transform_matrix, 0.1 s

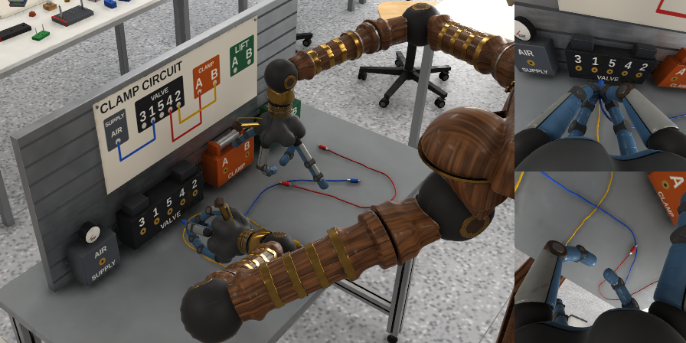R 666 -37 158, 0 0 -100, 1 -100 0, 24, tips 0 -22 163, 146 0 157, 1 22 162, -145 0 159. L 730 227 102, 96 -2 -29, 22 -61 76, 0, tips 0 5 177, 8 -2 181, 2 -13 179, -10 2 179. Base. Camera -218 1160 1286, 50 -62 -61, -78 -63 0
right matrix: 1.000 0.007 0.001 0.666 0.007 -1.000 0.001 -0.037 0.001 -0.001 -1.000 0.158; gripper: 0.024; thumb: 0.000 -0.022 0.163; index: 0.146 0.000 0.157; middle: 0.001 0.022 0.162; ring: -0.145 0.000 0.159
left matrix: 0.192 0.218 0.957 0.730 0.795 -0.606 -0.021 0.227 0.575 0.765 -0.290 0.102; gripper: 0.000; thumb: 0.000 0.005 0.177; index: 0.008 -0.002 0.181; middle: 0.002 -0.013 0.179; ring: -0.010 0.002 0.179
base: 0.000 0.000 0.000

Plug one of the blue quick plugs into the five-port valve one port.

right matrix: 1.000 0.008 0.000 0.666 0.008 -1.000 0.002 -0.037 0.000 -0.002 -1.000 0.158; middle: 0.000 0.022 0.163; ring: -0.146 0.000 0.158
left matrix: 0.167 0.230 0.959 0.747 0.719 -0.694 0.041 0.241 0.674 0.683 -0.282 0.078; thumb: 0.000 -0.012 0.166; index: -0.025 0.000 0.157; middle: 0.000 0.017 0.158; ring: 0.020 0.000 0.158
